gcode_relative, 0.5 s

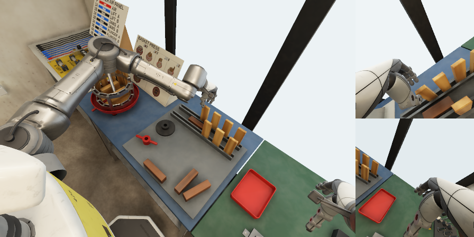R 559 -362 304, 0 0 -100, 100 0 0, 104, tips 9 -10 133, 25 112 135, 7 113 135, -11 113 131. L 754 143 177, -1 1 -100, -100 -1 1, 34, tips 14 -26 134, 25 -76 135, 7 -76 135, -11 -44 71. Base. Camera 211 -175 782, 47 44 -77, 71 -70 3

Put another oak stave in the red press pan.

T1 G91 G1 X-0.5 Y0.5 Z0.4
T2 G91 G1 X0.6 Y-1.5 Z-0.6 A0.1 B0.2 C0.1 S34.9
